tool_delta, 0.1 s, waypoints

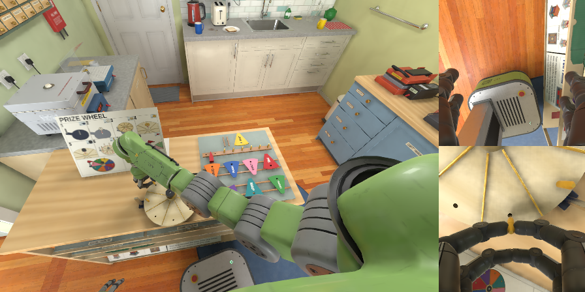R -292 697 348, 0 100 0, -68 0 -73, 3, tips 18 -10 131, 18 9 130, -18 5 129, -18 -5 129. L -412 928 -85, 0 100 0, -4 0 100, 126, tips 18 74 147, 18 -74 147, -18 -74 147, -18 74 147. Base. Head -20 52. Camera 1613, 2 79 62, 100 -2 0

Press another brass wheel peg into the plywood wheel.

R500499509501500501498t500512493i500482489m500486490r500514490 L500499500500500500500 B500500499 E502500
